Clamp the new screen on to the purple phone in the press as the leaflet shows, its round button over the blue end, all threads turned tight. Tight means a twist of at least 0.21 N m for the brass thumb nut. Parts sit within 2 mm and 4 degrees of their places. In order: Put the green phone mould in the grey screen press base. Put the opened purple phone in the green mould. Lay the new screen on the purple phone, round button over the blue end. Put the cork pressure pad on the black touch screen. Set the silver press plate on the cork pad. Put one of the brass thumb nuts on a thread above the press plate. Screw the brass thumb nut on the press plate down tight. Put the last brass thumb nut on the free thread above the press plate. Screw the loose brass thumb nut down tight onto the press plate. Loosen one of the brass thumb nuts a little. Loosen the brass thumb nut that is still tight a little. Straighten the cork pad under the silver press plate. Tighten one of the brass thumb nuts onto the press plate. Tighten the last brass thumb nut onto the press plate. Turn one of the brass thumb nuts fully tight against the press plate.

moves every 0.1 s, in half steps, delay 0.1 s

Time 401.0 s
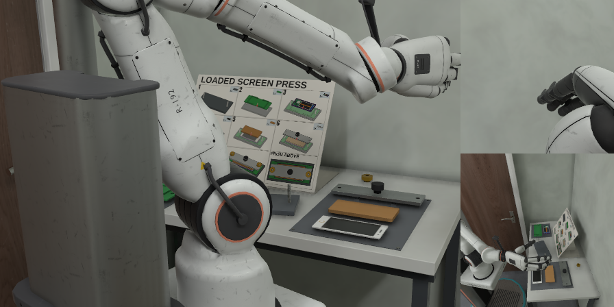C517 R585540548498510599600501502137t521485675i530648677m506649678r482650673l460647646e467499444

hold
B499505500
B496516500
B492531500
B489544500
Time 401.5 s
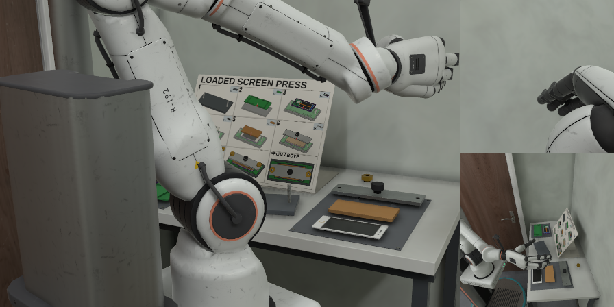C517 R579540551497510599600501502137t521485675i530649677m506649678r482650673l460647646e460499448

B487550501
B487550501
B488545500
B491535500
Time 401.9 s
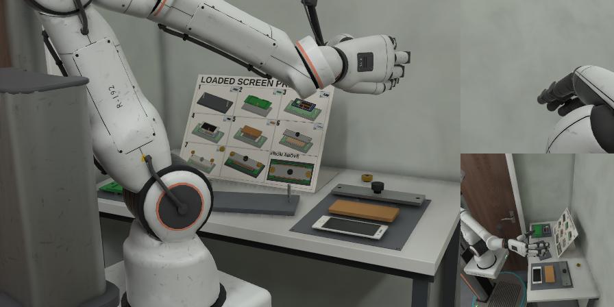C517 R558540563498510599600501502137t521484675i530648677m506649678r482650673l460647646e441499458

B495520500
hold
hold
hold
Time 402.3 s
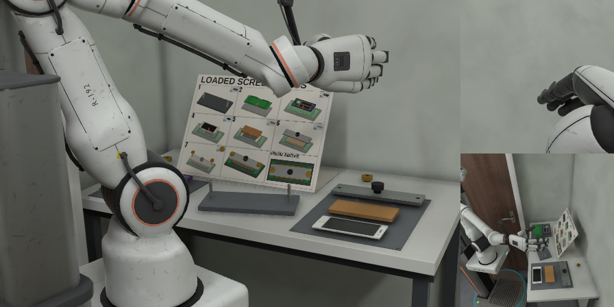C517 R554540565498510599600501502137t521484675i530649677m506649678r482650673l460647646e436499461

hold
hold
hold
hold
R500504500
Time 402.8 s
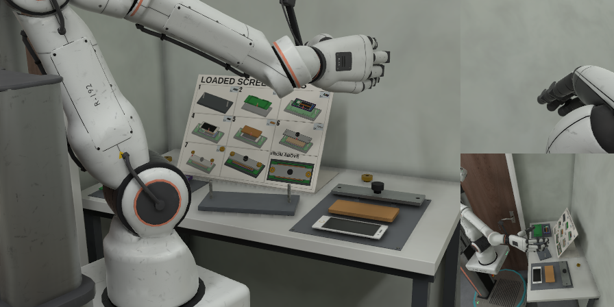C517 R554540565498510599600501502137t521484675i530649677m506649678r482650673l460647646e436499461

R500516500e500516500
R501532498e500534500
R501542498e500542500
R500538500e500540500
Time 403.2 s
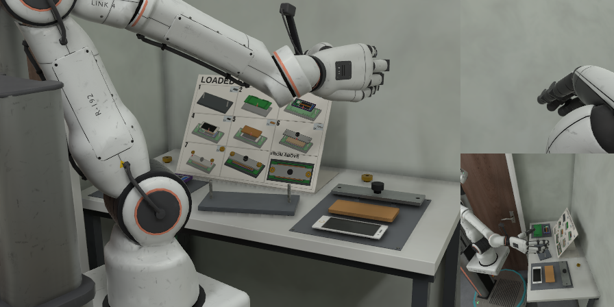C517 R554547565498510599600501502137t521484675i530649677m506649678r482650673l460647646e436505461

R500528500e498534499
hold
hold
hold
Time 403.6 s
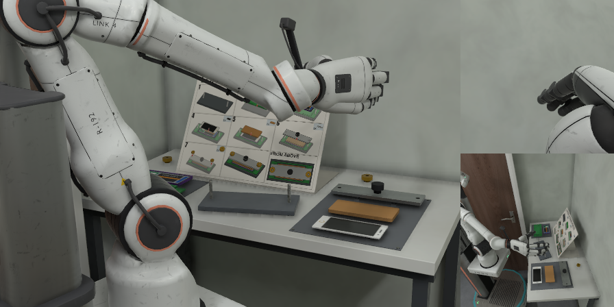C517 R554550565498510599600501502137t521484675i530649677m506649678r482650673l460647646e436509461

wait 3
Ri501500500r500497501
Ri502500500m501500500r500465500l501486506
Ri503500500m502500500r501423476l505444506
Rm503500500r503419439l510414476
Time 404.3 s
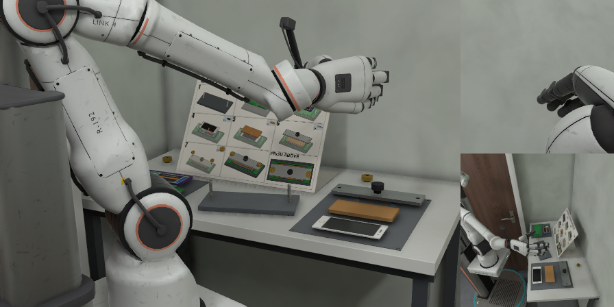C517 R554550565498510599600501502137t521485675i531648677m506649678r482639674l460643648e436509461

Rr503450431l508431440
Rr502485454l504468439
Ri501500500l501496468
hold
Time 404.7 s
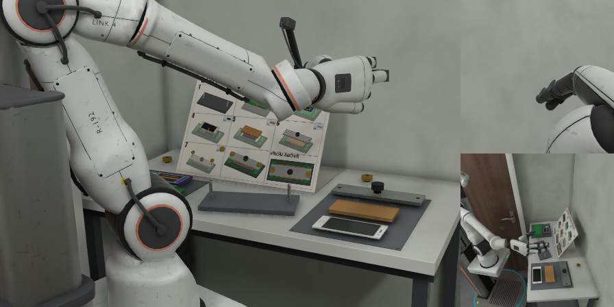C517 R554550565498510599600501502137t521484675i533648677m509649678r485557603l469554597e436509461

R505502504t500503501i500494501m500497500r500501494l501502494
R516504514t500509501i500488501m500491500
R520512528498498499500t500511501i500486500m500488500
R493526546494496500500t500511500i500489500m500488500
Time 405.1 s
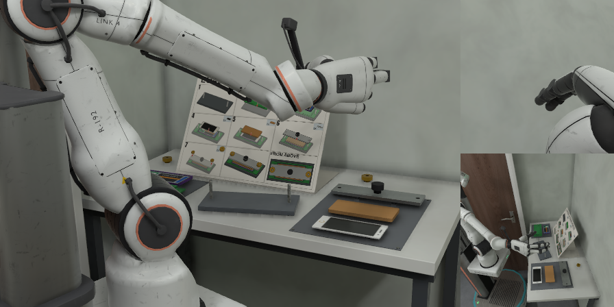C517 R556551566498510599600501502134t522488676i533641678m509645678r486557595l470556585e439508461

R459536554487492500500t500511500i500489500m500488500
R437536550480486497500t500512500i500487500m500488500
R427534543473482497500t500513500i500488500m500488500
R424532538470478496500t500512500i500490500m500488500
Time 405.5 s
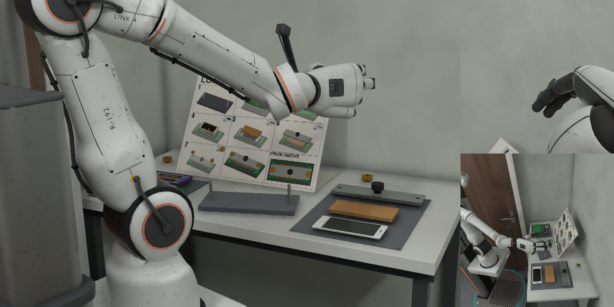C517 R549558577491519598600501509102t522504677i533624678m509629678r486557594l470556584e444507459

R423530535468476494500t500511500i500495500m500489500
R425528534469476492500t500503500i500497500m500495500
R425528534469478492500t500503500m500497500
R427528535472478490500i500497500
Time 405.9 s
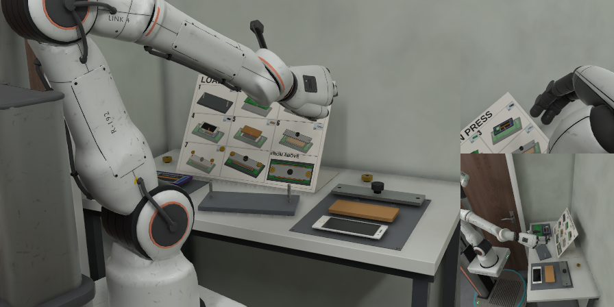C517 R532566584477541588597500524078t522517677i533615678m509615678r486557594l470556584e443509453

R434524533476480490500t499500500i500499500
R439524530476480490500t500503500i500499500m500498500
R442522527478482490500t500501500i500501500m501500500
R442522527480482491500
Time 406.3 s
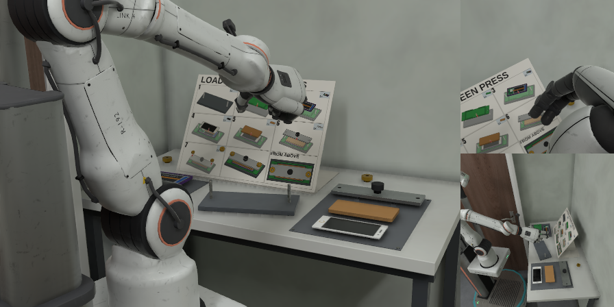C517 R515574592469561573592499540074t521518677i533613678m509614678r486557594l470556584e449508449

R445522526480482491500m500501500
R442522527480482489500
R442522527480484489500
R437524530479482487500
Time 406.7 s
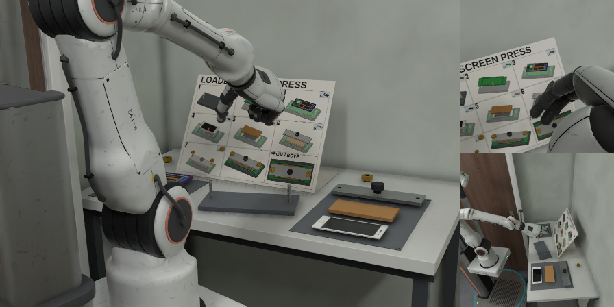C517 R504579596466572560587499550075t521519677i533614678m509614678r486557594l470556584e454507450

R435524531479482487500
R430526531480482485500
R425530534479478482500
R418534538479476480500
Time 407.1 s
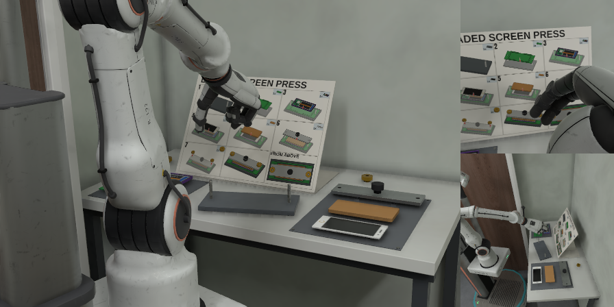C517 R490586602468585543580499561075t521519677i533614678m509615678r486557594l470556584e462505456

R418534536479478480500
R416536535479478480500
R419534534482478479500
R416536535482476477500
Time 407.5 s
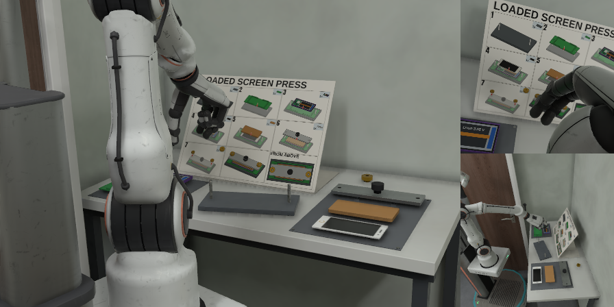C517 R470595610479596521566498575075t521519677i533614678m509615678r486557594l470556584e466503474

R419536534482478477500
R419540534484478478500
R419542534487480481500
R432540528492486487500
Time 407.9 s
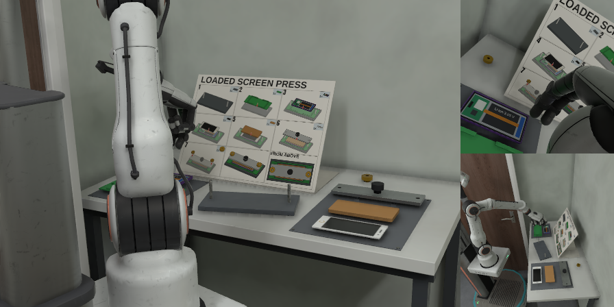C517 R453604618495600505553498585075t521519677i533614678m509615678r486557594l470556584e462504491

R442538521494492492500
R462532513499496497500
R476528509
R491518503
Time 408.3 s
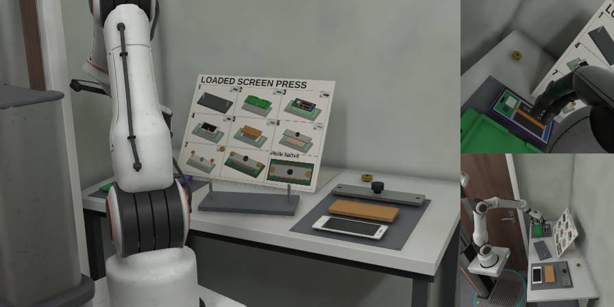C517 R442612622502600501548498588075t521519677i533614678m509615678r486557594l470556584e458507500

hold
hold
hold
hold
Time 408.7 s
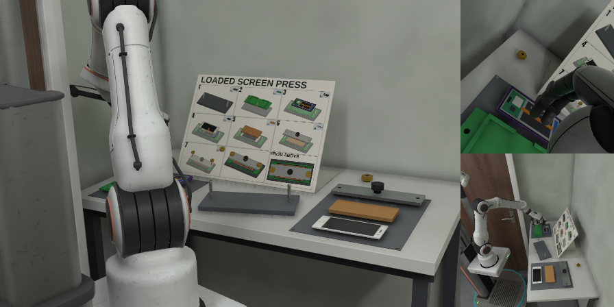C517 R441613623501600502548498588075t521519677i533614678m509615678r486557594l470556584e458507501

hold
hold
R501498496
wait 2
R502504494
R502512488
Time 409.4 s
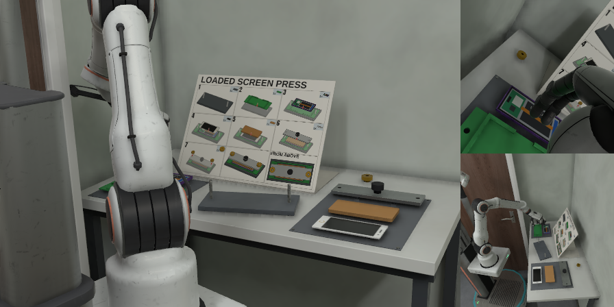C517 R441614622501600502548498588075t521519677i533614678m509615678r486557594l470556584e458507500

R501520485
R500528487500500500500
R500538487
R499540489
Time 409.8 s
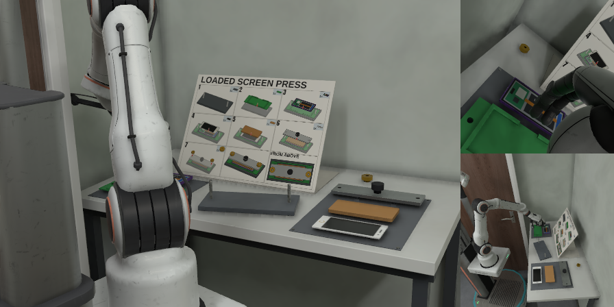C517 R441620619501600502548498588075t521519677i533614678m509615678r486557594l470556584e458507501

R501530492
R501514496
R501508498
R501506498
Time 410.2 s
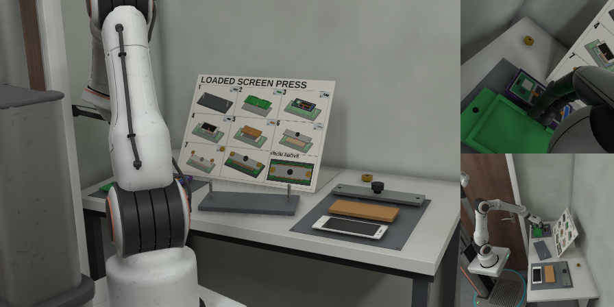C517 R441625619501600502548498588075t521519677i533614678m509615678r486557594l470556584e457508502

R501504498
R503502499
hold
R501500498
hold
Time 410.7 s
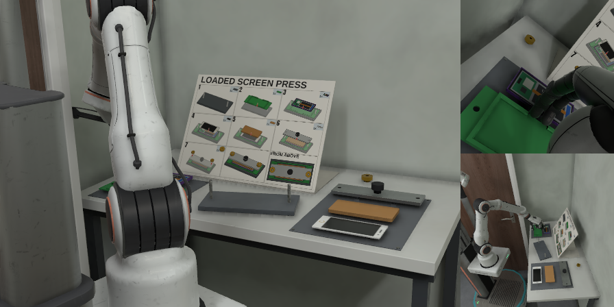C517 R441626619501600502548498588075t521518677i533614678m509615678r486557594l470556584e457508503

Rt500505500i500495500m500495500
hold
Rt500505500i500495500m500495500
Rt500505500i500495500m500499500
Ri500495500
Rt500505500i500499500
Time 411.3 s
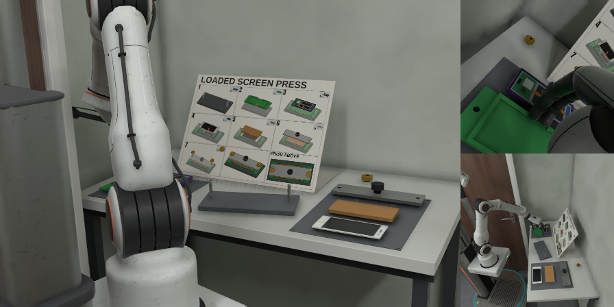C517 R441626619501600502548498588067t521523677i534609678m509613678r486557594l470556584e457508503

hold
Rt500505500
hold
Rt500505500
hold
R503502499501500498500t500505500i500499500
Rm500499500
Rt500505500
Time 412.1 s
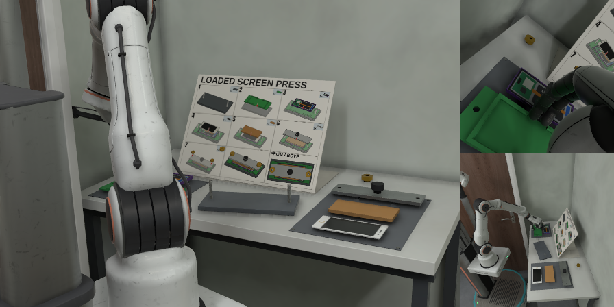C517 R441626619501600501548498588065t521526677i534610678m509613678r486557594l470556584e457508503

Rt500502499i500498499m500498499
Rt501507499i500496499m500496499r500500498l500500498
Rt501512498i499493499m500493498r500500496l501500496
Rt501514498r500500496
Rr500500496l501501496
Rr500500496l501501496
